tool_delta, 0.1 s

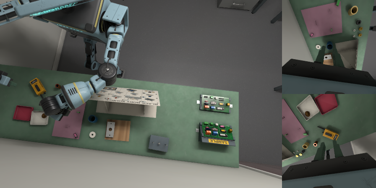R -774 1032 303, 0 100 1, -95 -1 31, 26. L -420 1027 134, -1 100 0, 50 0 87, 25. Base. Camera 1302, 0 97 23, 100 0 0

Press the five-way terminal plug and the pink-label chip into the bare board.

R500499500500500500500 L499500500500500500500 B499492494
